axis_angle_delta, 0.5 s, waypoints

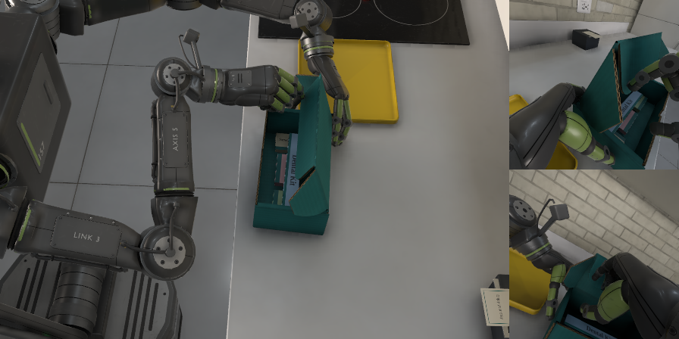R 530 87 141, 60 15 -78, 80 -3 60, 30, tips 15 15 124, 16 76 126, 6 44 74, -10 40 66, -21 39 60. L 581 99 55, -41 -62 -67, -83 56 0, 96, tips 15 12 123, 21 -107 124, 4 -106 126, -13 -107 122, -28 -104 102. Base. Camera 506 -711 1023, -2 58 -81, 100 5 0

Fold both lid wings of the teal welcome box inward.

right position: 0.0 0.0 -0.1; rotation: 0.08 0.98 -0.20 0.2; gripper: 3.2; thumb: 0.0 0.0 0.0; index: -0.1 0.3 0.0; middle: 0.0 0.0 0.0; ring: 0.0 0.0 0.0; little: 0.0 0.0 0.0
left position: -0.1 0.0 0.0; rotation: 0.12 0.44 -0.89 0.1; thumb: 0.0 0.0 0.1; index: 0.0 0.6 0.1; middle: 0.0 0.0 0.0; ring: 0.0 0.0 0.0; little: 0.0 0.0 0.0
base: 0.0 0.0 0.0
